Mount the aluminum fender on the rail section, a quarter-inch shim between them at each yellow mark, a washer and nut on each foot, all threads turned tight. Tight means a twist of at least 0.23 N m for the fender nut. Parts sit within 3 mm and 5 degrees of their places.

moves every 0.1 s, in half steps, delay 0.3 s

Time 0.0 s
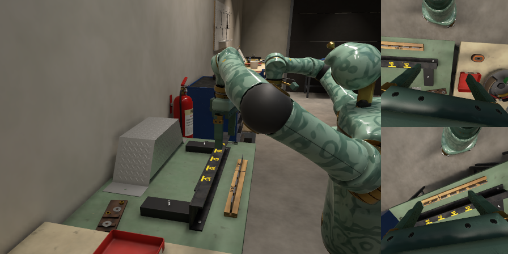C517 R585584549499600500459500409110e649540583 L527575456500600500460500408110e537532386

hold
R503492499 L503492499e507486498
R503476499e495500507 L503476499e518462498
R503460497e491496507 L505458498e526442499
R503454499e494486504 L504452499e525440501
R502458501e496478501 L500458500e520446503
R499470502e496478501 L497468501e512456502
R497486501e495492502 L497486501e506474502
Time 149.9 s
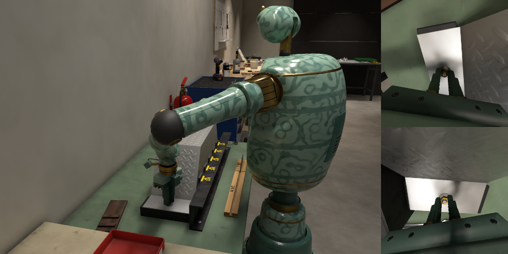C517 R521652657501600500400500508016e590587638 L481653499499600500569501572019e488558439

hold
hold
R500500500499504502500
hold
R500500500500502500500
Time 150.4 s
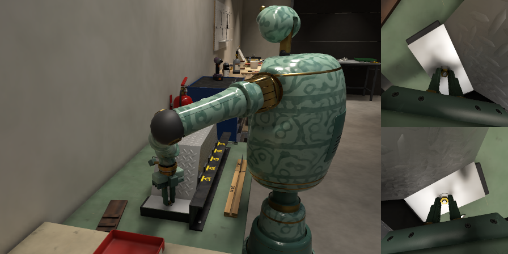C517 R521652657501600500413500549018e590587638 L481653499500600499582500558019e488558439

hold
hold
R500500500500500500522 L500498500500500500522
hold
hold
R502498501 L502500501
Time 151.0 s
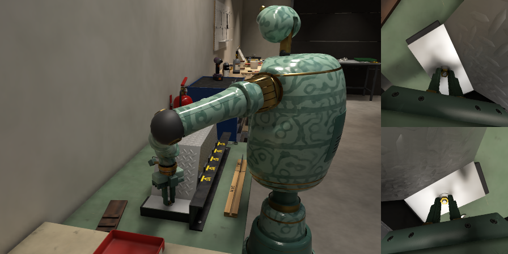C517 R521652657500600500413500550036e590587638 L481653499500600499582500558024e488558439

R502484501 L502484501
R502458501 L501454498
R509430503 L502418494
R526408510 L506390489
R547398517 L509374482
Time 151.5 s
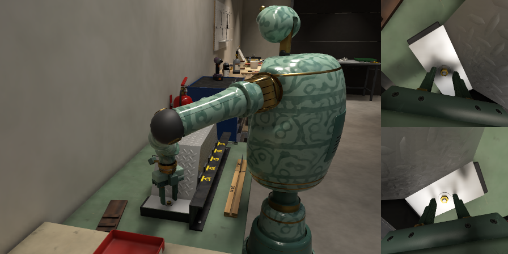C517 R521648657500600500414500550040e591586639 L481648499500600500582500558041e488556438

R562398523 L510370478
R564412523 L511370474
R554428520 L513372475
R538452512 L507404464498502499500
R518478504 L496462447
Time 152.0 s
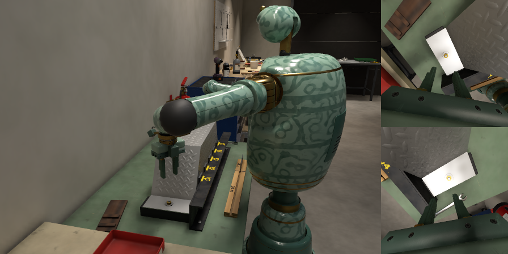C517 R533623662499600501413499550040e605576650 L483615494499600500582500558041e497547425

L484530439
L476584442
L477600453500498500500
L483586466
L489556479
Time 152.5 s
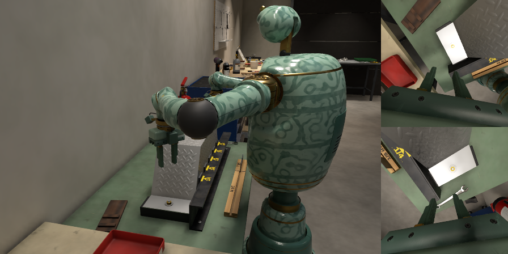C517 R538617663500600500413500550040e609573652 L481612481500600499582500557041e508546416

L495524490
hold
hold
hold
hold
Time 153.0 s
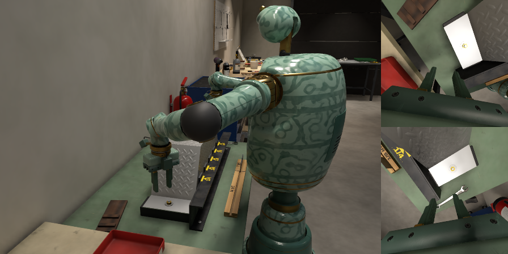C517 R538617663500600500413500550040e609573652 L478625476500600500582500558041e509547415

hold
hold
hold
hold
hold
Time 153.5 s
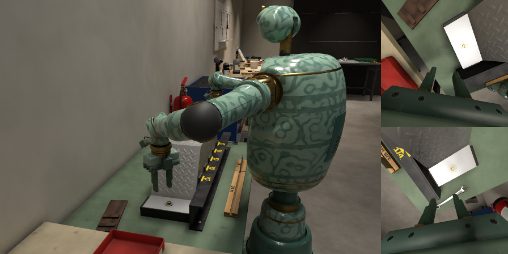C517 R538617663500600500413500550040e609573652 L478625476500600500582501558041e509547415

hold
hold
hold
hold
hold
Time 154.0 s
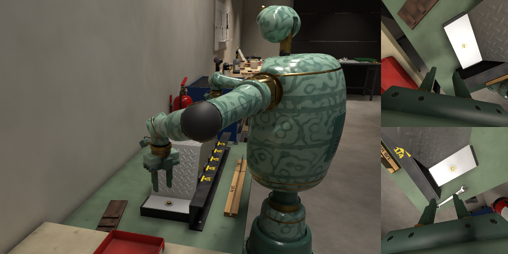C517 R538617663500600500413500550040e609573652 L478625476500600500582501558041e509547415

done
